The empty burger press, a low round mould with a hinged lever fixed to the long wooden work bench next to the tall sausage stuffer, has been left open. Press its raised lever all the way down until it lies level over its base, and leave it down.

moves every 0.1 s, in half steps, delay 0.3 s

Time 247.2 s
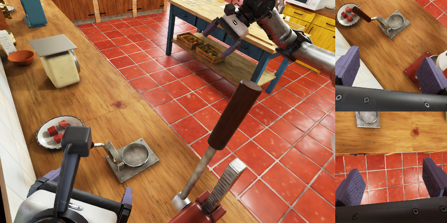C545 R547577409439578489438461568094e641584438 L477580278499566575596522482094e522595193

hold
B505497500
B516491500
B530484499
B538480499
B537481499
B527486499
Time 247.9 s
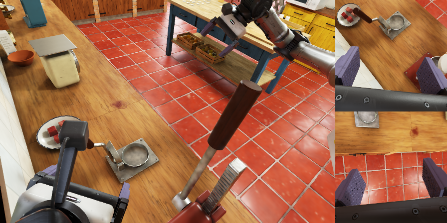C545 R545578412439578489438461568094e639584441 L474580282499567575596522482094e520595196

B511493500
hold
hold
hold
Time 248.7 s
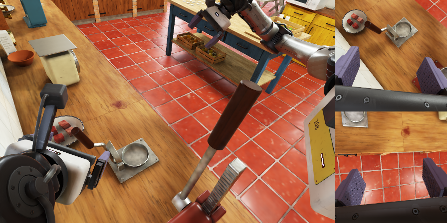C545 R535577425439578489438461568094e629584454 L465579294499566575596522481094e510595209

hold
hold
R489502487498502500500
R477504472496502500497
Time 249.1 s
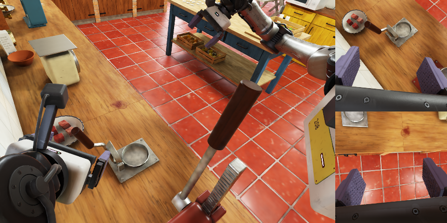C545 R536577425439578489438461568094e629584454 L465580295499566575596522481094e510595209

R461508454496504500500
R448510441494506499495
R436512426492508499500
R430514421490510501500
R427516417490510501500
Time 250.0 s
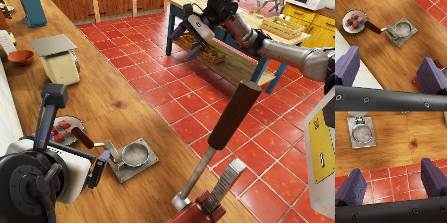C545 R516581403438577488445468577089e602590446 L465580295499566575596522481094e510595210

R427518417490510501495
R427518419490510501500
R425520419490508501500
R426520421490508501500
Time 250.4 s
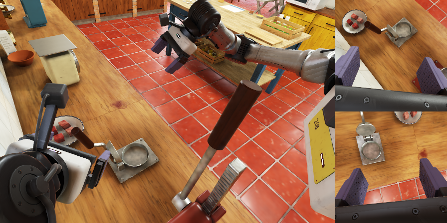C545 R499585385438577486449474582085e582593435 L465580295499566575596522481094e510595210

R426522421490510501496
R424524421490510501500
R424526423490508501500
R424528425490508501500
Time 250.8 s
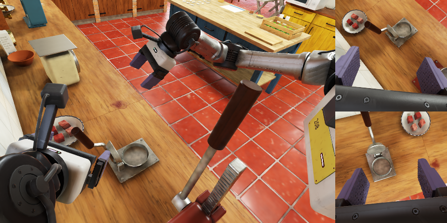C545 R483589367437576485455480587080e567594420 L465580295499566575596522481094e510595210

R424530429490510501496
R427532435490510501500
R432534445492508501500
R444534460494506501500
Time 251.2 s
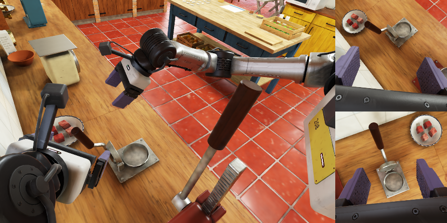C545 R467595350436575484461487591076e556594403 L465580295499566575596522481094e510595209

R455530472494504501500
R470524485496504500500
R481516494
R490510501
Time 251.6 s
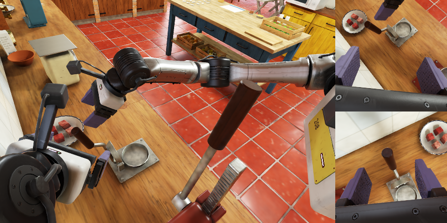C545 R452602338435574483467492594072e549592386 L465580295499566575596522481094e510595209

hold
hold
hold
R492518499498500500496
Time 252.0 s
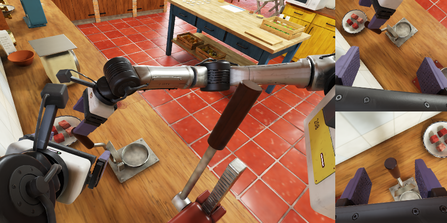C545 R447606335435574483469494595072e547591381 L465580295499566575596522481094e510595209

R483536496
R479550492500500500500
R477554492
R477552494500500500496
R481542496500500500496
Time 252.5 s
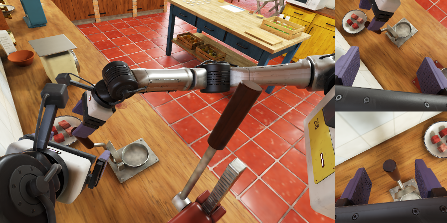C545 R445610335435574482469495595072e547592379 L465580295499566575596522481094e510595209

R488526497500500502496
R492516499500500502496
R496508500500500500496
R498500500500500500496
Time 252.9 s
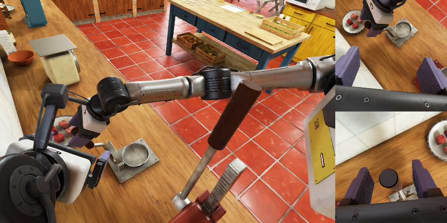C545 R441621334435574482468495595064e547593372 L465580295499566575596522481094e510595209

R500498500500500500496
R500500500500500500496
R500500502500500500496
R500500500500500500496
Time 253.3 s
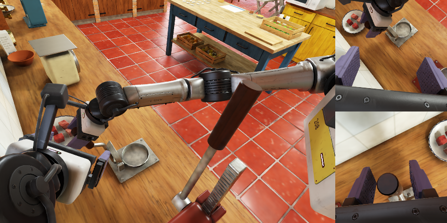C545 R440623333434573482468494595056e546593370 L465580295499566575596522481094e510595209

R500500500500500500496
R500500500500500500496
R500500500500500500496
R500500500500500500496
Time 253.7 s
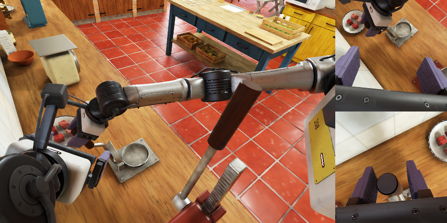C545 R440623334434573482468494595048e546593370 L465580295499566575596522481094e510595209

R500500500500500500496
R500500500500500500496
R500500500500500500496
R500500500500500500496
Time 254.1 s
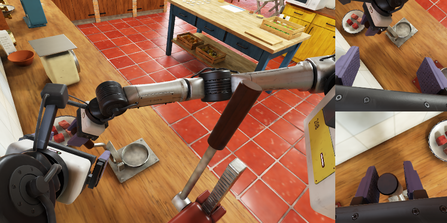C545 R440623333434573482468494595040e546593370 L465580295499566575596522481094e510595209

R500500500500500500496
R500500500500500500496
R500500500500500500496
R500500502500500500496
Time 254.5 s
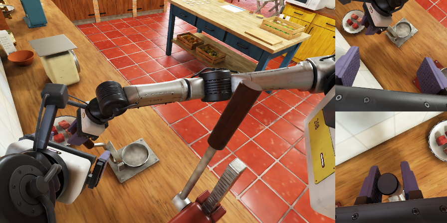C545 R440623333434573482468494595032e546593370 L465580295499566575596522481094e510595209

R498500502500502500496
hold
R500500502498502498496
R500498504498500498500
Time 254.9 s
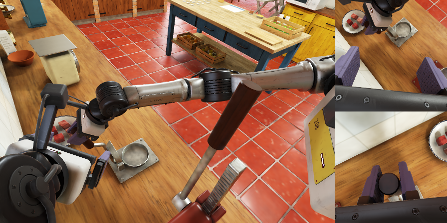C545 R440623333434573482468494595026e546593370 L465580294499566575596522481094e510595209

R511494509
R524488520494498497500
R541484532491496493505
R557480542491496491500
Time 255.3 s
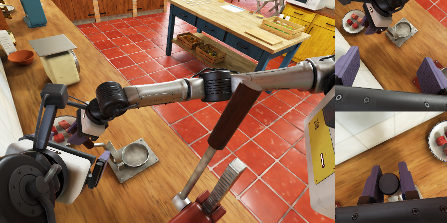C545 R440623333434573483468493594026e546593370 L465580294499566575596522481094e510595209

R572482553489494489500
R580486558489490489500
R585494562491488489500
R585502562493486491500
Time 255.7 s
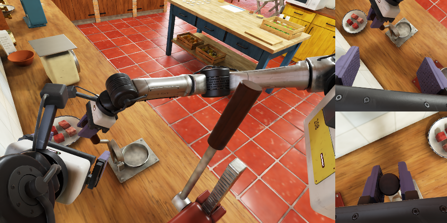C545 R448620339436574478464497593025e550598384 L465579294499566575596522481094e510595209

R585510562495486490500
R585518562499486492500
R583528562499486494500
R581536560502486496500
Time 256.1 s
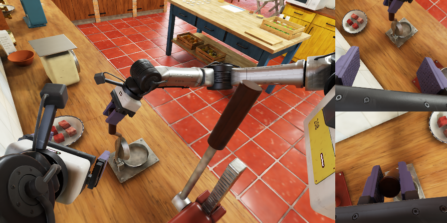C545 R465618351441574468456503590025e562606403 L465579294499566575596522481094e510595209

R578544558506488495500
R576552557506488497500
R572560555508488499500
R568566553510490501500
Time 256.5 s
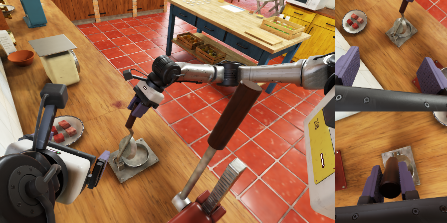C545 R483623363446575462447504585026e576612419 L465580295499566575596522481094e510595209

R561574548512492501500
R557580546512494503500
R553586543513496505505
R548592539515500505500
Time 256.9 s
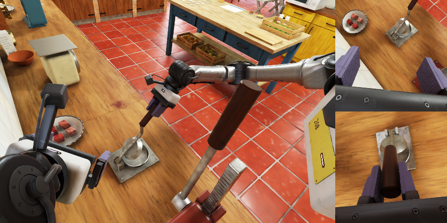C545 R498634375448576461441500580026e593617429 L465580295499566575596522481094e510595209

R540594534515502505500
R531594529515504505500
R522586522513506505500
R514572517511508505500
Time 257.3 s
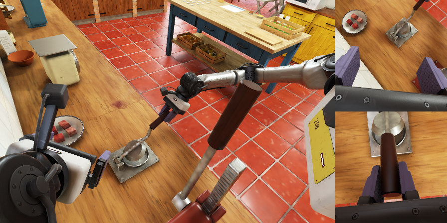C545 R510651384446576465438492578026e609621433 L465580295499566575596522481094e510595209

R509554511
R505542506506506501500
R500530504
R496522502
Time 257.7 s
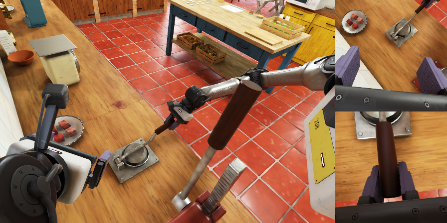C545 R516669389442576471439483578026e618626432 L465580295499566575596522481094e510595209

hold
hold
hold
R498514502498504498525
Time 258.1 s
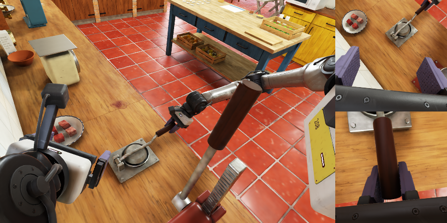C545 R516674390441576474440480578025e619628431 L465580295499566575596522481094e510595209

hold
hold
R496508498
hold
hold
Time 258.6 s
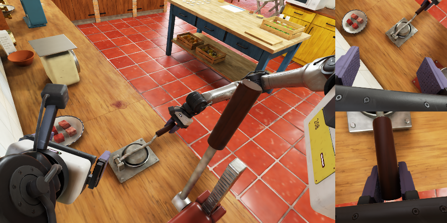C545 R517675390441577474440481578029e619628431 L465580295499566575596522481094e510595209

R504490500500500500523
R510474501
R518448502500500500521
R528424503
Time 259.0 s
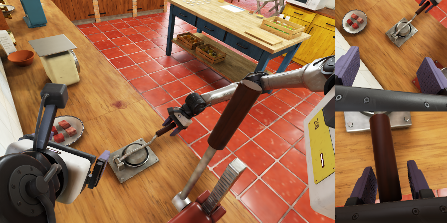C545 R516676390441577474441481579050e619629430 L465580295499566575596522481094e510595209

R537410506500500500509
R543408508
R545416509500500500506
R549432511
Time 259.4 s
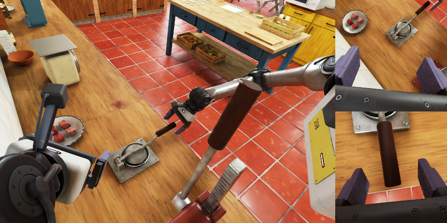C545 R520666390441577474441481579080e622625434 L465580295499566575596522481094e510595209

R545452511
R535472510
R519486506
hold
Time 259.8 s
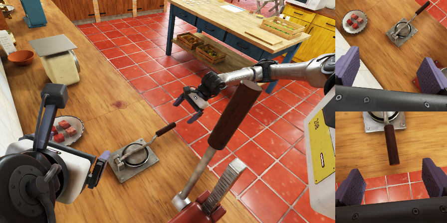C545 R530648392441577475442481579092e630616441 L465580295499566575596522481094e510595209

R502500500
hold
hold
hold
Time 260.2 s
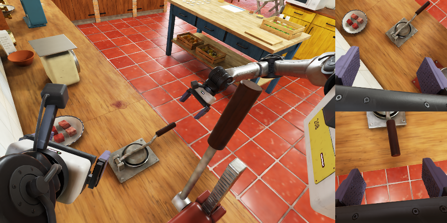C545 R535644394441577475442481579092e634613444 L465580295499566575596522481094e510595209

hold
hold
hold
hold
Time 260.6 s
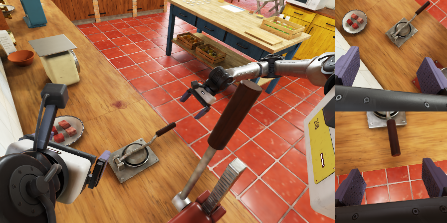C545 R535644394441577475441481579092e635613444 L465580295499566575596522481094e510595209

hold
hold
hold
hold
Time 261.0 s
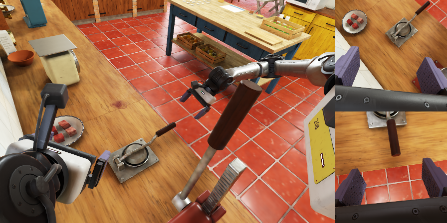C545 R535644394441577475441481579092e635613444 L465580295499566575596522481094e510595209

done
